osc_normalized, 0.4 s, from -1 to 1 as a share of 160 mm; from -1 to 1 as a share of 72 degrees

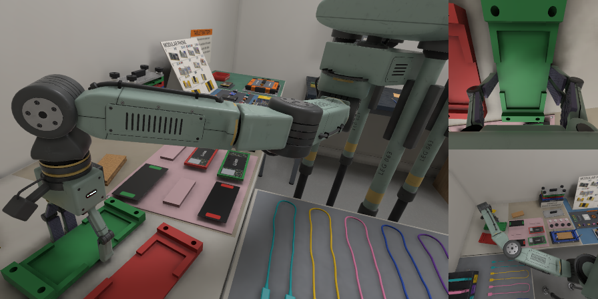R 903 85 13, 0 0 -100, 59 -81 0, 92. Base. Camera 867 466 381, -45 -76 -46, -88 47 9

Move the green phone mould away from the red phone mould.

[0.001, -0.001, -0.034, 0.000, 0.000, 0.000, -0.43, 0.000, 0.000, 0.000]
